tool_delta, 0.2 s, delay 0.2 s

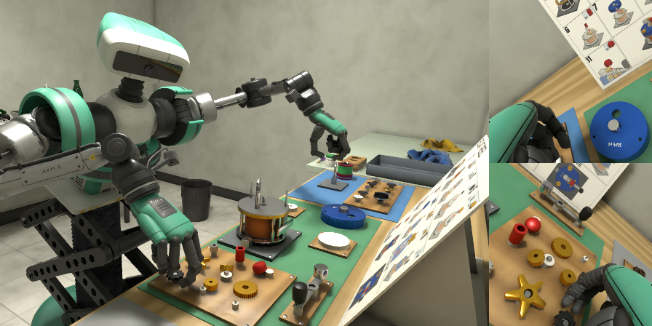R -100 337 541, 0 100 1, 85 0 -52, 38, tips 15 20 125, 24 73 125, 6 73 125, -10 40 66, -22 39 59. L 237 223 931, 1 100 0, -90 1 44, 9, tips 18 -30 106, 18 -65 108, 7 -44 74, -10 -40 66, -21 -39 59. Base. Camera 356, 1 25 97, 100 -5 0

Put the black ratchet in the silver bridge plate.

R500500500500500500484t500509500i500492500m500492500r500500499l500500500 L500500500500500500501t500500500i500500500m500500500r500500500l500500499 B500500500
